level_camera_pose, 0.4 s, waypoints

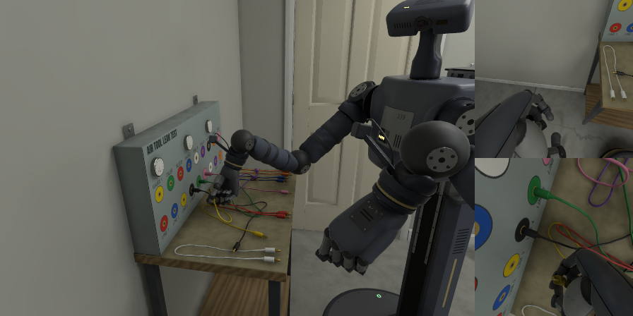R -112 439 780, -58 49 -65, 9 84 54, 0, tips 11 45 105, 20 45 107, 6 46 62, -10 43 55, -22 42 50. L 171 330 404, 16 89 42, 90 -31 32, 11, tips 17 -28 106, 18 -65 108, 7 -43 75, -10 -40 66, -22 -39 60. Base. Camera 1369, -2 35 94, 100 5 0
R472610445442549435509584554000t500500500i500500500m500500500r500500500l500500500 L543582351516589542590469532011t500500500i500500500m500500500r500500500l500500500 B500500500

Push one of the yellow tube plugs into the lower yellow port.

R480610444476576439490560579000t511523482i505481480m500499501l501499501 Lt500501500i500499500r500500501
